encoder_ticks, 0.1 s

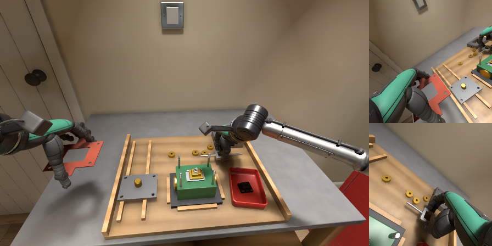R joints 74 50 -73 103 45 -68 55, 579 -174 57, 0 0 -100, 100 2 0, 29, tips 15 24 124, 23 69 125, 6 69 125, -10 41 57, -21 40 52. L joints 59 78 -45 133 64 -62 52, 466 201 178, 9 -20 -98, -99 12 -11, 96, tips 16 16 121, 21 -101 126, 5 -114 123, -12 -113 119, -28 -100 105. Torso joints 234. Base. Camera 153 -8 483, 82 -8 -57, -9 -100 1
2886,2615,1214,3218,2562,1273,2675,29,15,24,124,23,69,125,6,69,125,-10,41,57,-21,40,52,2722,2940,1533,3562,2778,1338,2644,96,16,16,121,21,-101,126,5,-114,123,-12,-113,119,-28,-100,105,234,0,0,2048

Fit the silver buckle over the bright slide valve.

2924,2613,1245,3280,2595,1186,2692,15,16,37,121,23,62,123,6,62,123,-10,41,57,-21,41,52,2722,2940,1532,3562,2778,1339,2644,93,12,7,123,21,-97,127,6,-103,125,-11,-103,122,-28,-100,105,234,0,0,2048
